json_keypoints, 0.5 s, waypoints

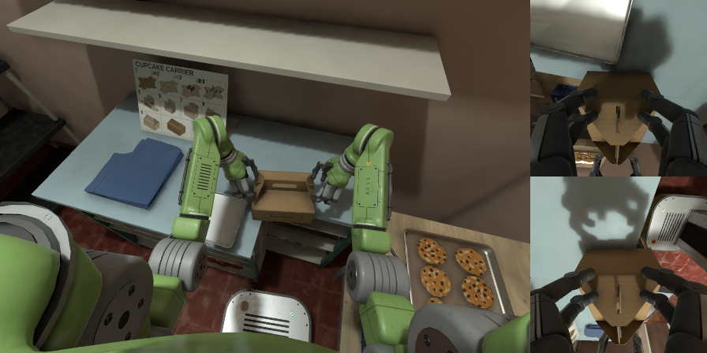R 493 -116 116, -2 34 -94, -100 -8 -1, 60, tips 18 -38 138, 18 38 138, -18 38 139, -18 -38 139. L 475 116 123, 3 -34 -94, 100 8 0, 60, tips 18 38 147, 18 -38 147, -18 -39 146, -18 37 147. Base. Head 8 57. Camera 101 10 763, 54 8 -84, 14 -99 0
{"right": {"points": [495.6, -156.8, 229.3, 532.7, -113.1, 116.6, 453.1, -119.7, 116.1], "thumb": [18.3, -38.0, 138.3], "index": [18.4, 37.9, 138.5], "middle": [-18.4, 38.0, 138.7], "ring": [-18.4, -37.7, 138.7]}, "left": {"points": [471.9, 157.0, 235.4, 515.0, 119.3, 122.7, 435.4, 112.8, 122.7], "thumb": [18.5, 37.8, 146.8], "index": [18.4, -38.0, 146.8], "middle": [-18.4, -38.5, 146.4], "ring": [-18.4, 37.5, 146.7]}, "base": [0.0, 0.0, 0.000], "head": [0.141, 0.995]}

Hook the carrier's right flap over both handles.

{"right": {"points": [513.1, -157.3, 227.6, 552.0, -115.3, 114.8, 472.2, -118.1, 114.5], "thumb": [18.4, -37.3, 138.1], "index": [18.4, 37.4, 138.1], "middle": [-18.4, 38.6, 139.2], "ring": [-18.4, -38.3, 139.3]}, "left": {"points": [505.7, 152.9, 234.5, 546.4, 113.1, 121.5, 466.5, 111.1, 121.7], "thumb": [18.5, 37.7, 146.8], "index": [18.4, -38.4, 146.8], "middle": [-18.4, -37.1, 146.5], "ring": [-18.4, 38.1, 146.6]}}
